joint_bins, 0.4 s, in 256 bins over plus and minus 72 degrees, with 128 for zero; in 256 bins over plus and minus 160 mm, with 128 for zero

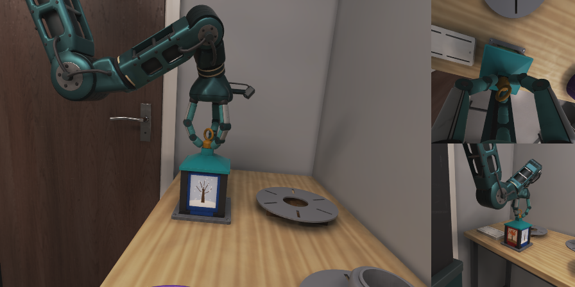R joints 20 13 109 41 -106 121, 449 -61 171, 0 0 -100, -55 -84 0, 24, tips 0 -20 152, 18 10 152, -18 10 152. Torso joints 833. Base. Camera 302 -603 275, 29 94 -19, 96 -28 7

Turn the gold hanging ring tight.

121 119 141 96 155 179 9 128 133 126 123 125 125 133 125 125 128 128 128 128
